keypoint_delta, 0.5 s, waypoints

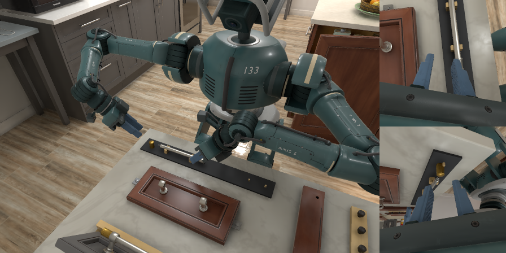R -186 546 624, 63 77 -1, -10 9 99, 32. L 14 555 508, -51 81 29, 68 17 72, 30. Base. Camera 627, -1 65 76, 100 2 0

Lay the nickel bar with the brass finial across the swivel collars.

R502528497510489497524480498 L542522517459467515482483498 B500500500
